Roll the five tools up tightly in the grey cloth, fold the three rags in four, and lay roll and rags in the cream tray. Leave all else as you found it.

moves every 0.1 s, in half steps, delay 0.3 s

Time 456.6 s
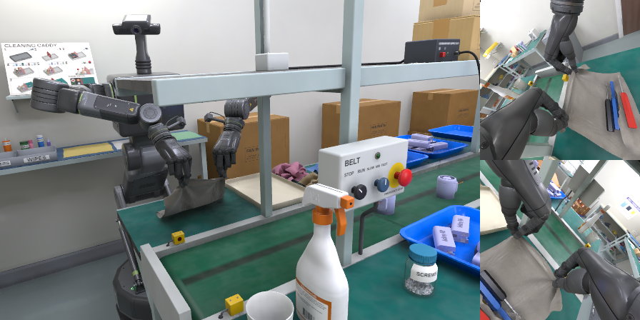C516 R452585486502600499575498433000t515540626i524549625m509551627r490543556l478542551e356516500 L481585504499600498538502593000t515461626i524453625m508452626r489457556l478458551e518523599

R493490510e497488501 L495490511
R491488513 L493488514e504488506
R490488515 L492488516
R491486513 L490488515
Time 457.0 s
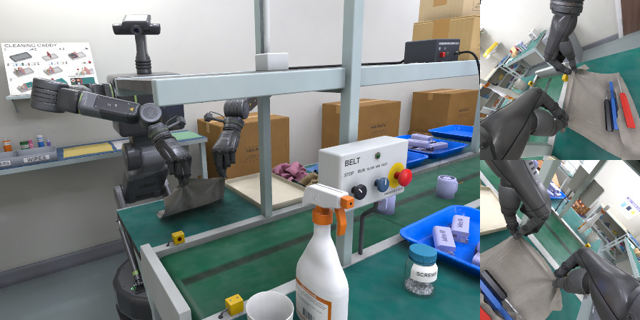C516 R451584487502600499575498433000t515540626i524549625m509551627r490543556l478542551e355515500 L481584505499600498538502593000t515461626i524453625m508452626r489457556l478458551e518523600

R491488513 L493490514
R491488513 L493490514
R490490515500496500500 L492490516500498500500
R490490515500494500500 L489490517500496500500
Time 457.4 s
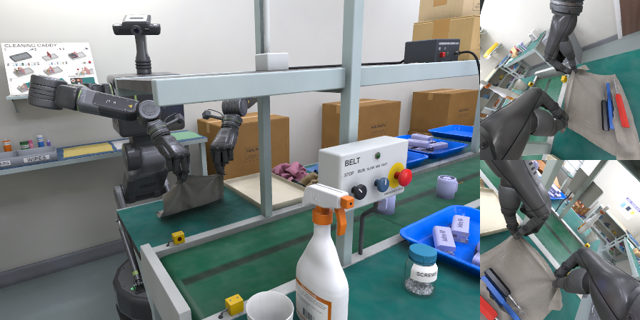C516 R450582490502600499575498433000t515540626i524549625m509551627r490543556l478542551e354513500 L479582508499600498538502593000t515461626i524453625m508452626r489457556l478458551e519520601

R489490517500492500500 L489490517500496500500
R489492517500492500500 L492490516500496500500
R490492515500494500500 L492492516500496500500
R490492515500494500500 L492492516501496498500
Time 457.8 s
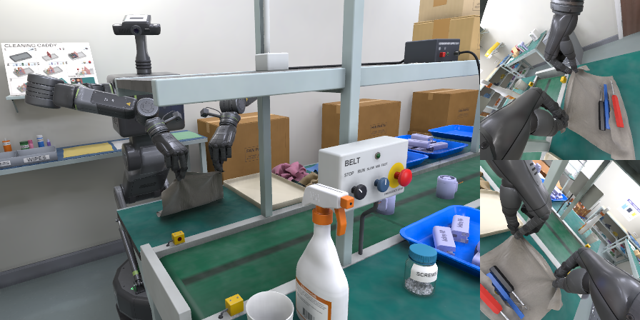C516 R448580493502600499577498436000t515540626i524549625m509551627r490543556l478542551e352512500 L477581510499600498536502593000t515461625i524453625m508452626r489457556l478458551e520519603

R491492513500494500500 L493494514501496498500
R493494510 L495494511
L496496507500498500500
hold
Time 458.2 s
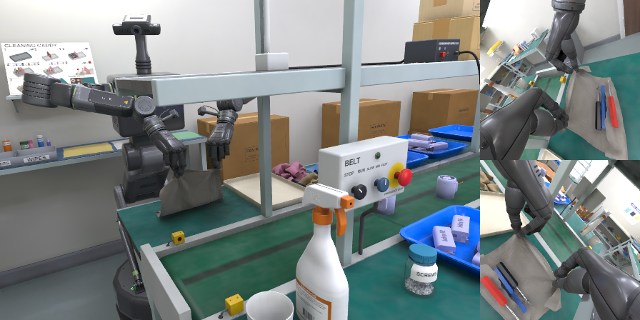C516 R446579495502600499579498439000t515540626i524549625m509551627r490543556l478542551e349512500 L476579513500600498533502594000t515461625i524453625m508452626r489457556l478458551e521518605

hold
hold
R499498502500498500500
hold
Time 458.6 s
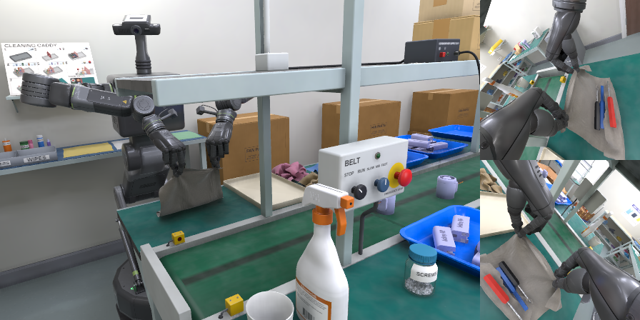C516 R446579496502600499580498440000t515540626i524549625m509551627r490543556l478542551e349512501 L476579514500600498532502595000t515461625i524453625m508452626r489457556l478458551e521517605

hold
R497498501
R496496503
L499496502
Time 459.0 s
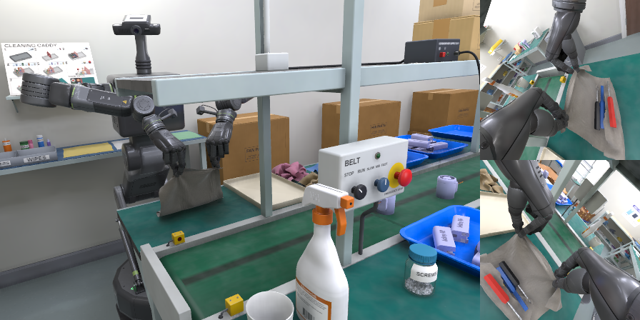C516 R446579496502600499580498441000t515540626i524549625m509551627r490543556l478542551e349512501 L476579514500600498532502595000t515461625i524453625m508452626r489457556l478458551e521517605

R496494503 L498494504
R496492503 L497492505
R495490504 L497492505
R497490505 L497492505
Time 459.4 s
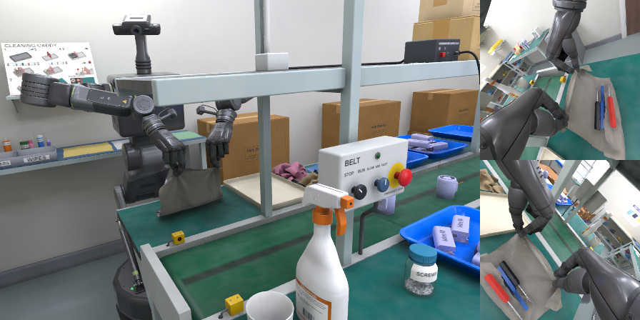C516 R446579496502600499580498440000t515540626i524549625m509551627r490543556l478542551e349511501 L476579514500600498532502595000t515461625i524453625m508452626r489457556l478458551e521517605

R497492505 L497492505
R497492505 L498492504
R496492503 L498492504
R496492503
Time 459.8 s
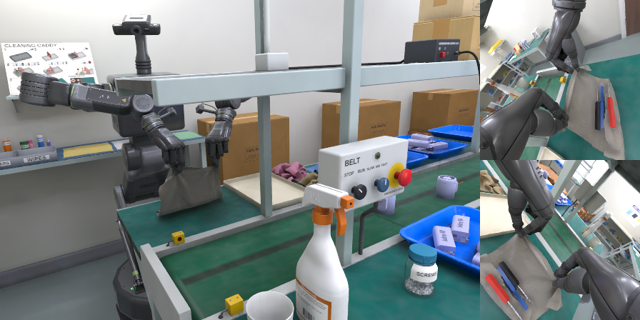C516 R446578497502600499580498440000t515540626i524549625m509551627r490543556l478542551e348511501 L475578515500600498532502595000t515461625i524453625m508452626r489457556l478458551e521517606

hold
hold
hold
R497498505 L498496508
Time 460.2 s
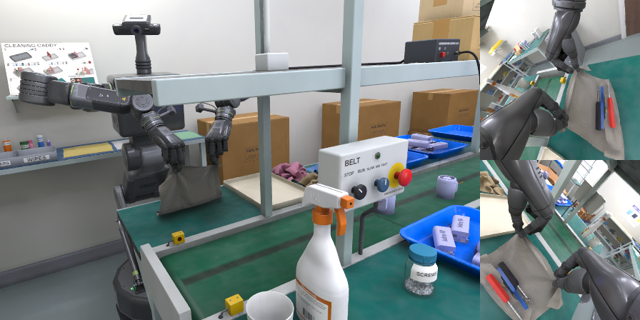C516 R445577497502600499580498440000t515540626i524549625m509551627r490543556l478542551e348510501 L475577515500600498532502595000t515461625i524453625m508452626r489457556l478458551e521516606

R494498508499498502500 L495496511500502500500e502492505
R490496515500496500500 L491496518497504501500
R488496519500494500500 L487496520
R486496522500494500500 L488496523497504501500
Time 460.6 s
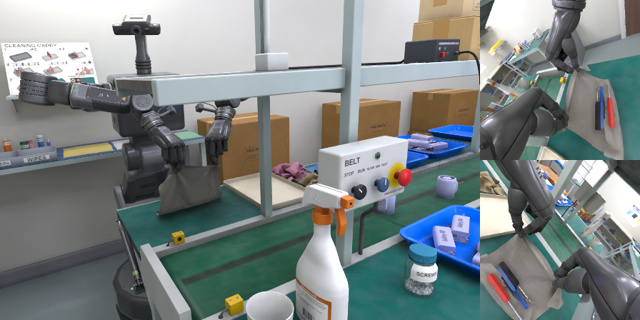C516 R445577498502600499581498441000t515540626i524549625m509551627r490543556l478542551e348510501 L475577516499600498533502594000t515461625i524453625m508452626r489457556l478458551e521516607

R487496520500494500500e490494502 L488496523
R487496520500494500500e492492503 L488496523497504501500
R487498520500492500500 L486498524497504501500
R486498522500492500500 L486498522497504501500
